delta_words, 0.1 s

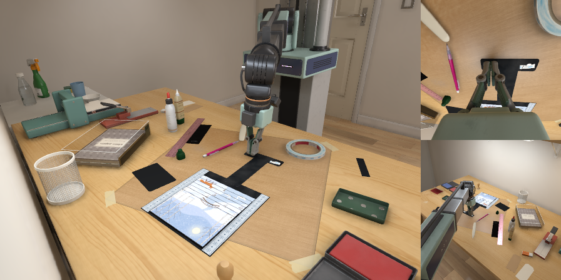R 102 362 666, -6 100 6, 75 8 -66, 1. Camera 382, -2 44 90, 100 5 0

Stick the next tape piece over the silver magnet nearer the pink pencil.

R left 1 down 1 away 1 tipright 1 close 1
